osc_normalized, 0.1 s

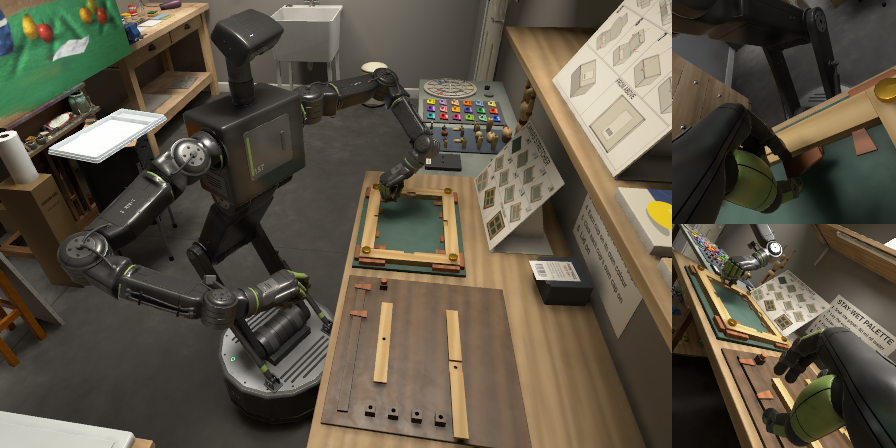R 383 -221 152, 8 50 -86, 14 85 51, 36, tips 15 22 124, 24 72 125, 6 72 125, -10 40 66, -22 39 59. L 273 353 77, 2 -5 -100, 73 69 -2, 9, tips 15 -29 125, 16 -63 126, 7 -44 69, -10 -41 61, -22 -40 55. Base. Camera 933 -697 926, -52 60 -61, 77 64 -3

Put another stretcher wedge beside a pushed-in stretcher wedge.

[0.000, 0.000, 0.000, 0.000, 0.000, 0.000, 0.26, 0.000, 0.000, 0.000, 0.000, 0.000, 0.000, 0.000, 0.000, 0.000, 0.000, 0.000, 0.000, 0.000, 0.000, 0.000, -0.059, 0.082, -0.028, 0.004, -0.007, -0.057, 1.00, 0.008, -0.001, -0.005, 0.000, 0.000, 0.000, 0.000, 0.000, 0.000, 0.000, 0.000, 0.000, 0.000, 0.000, 0.000, 0.000, 0.000, 0.000]
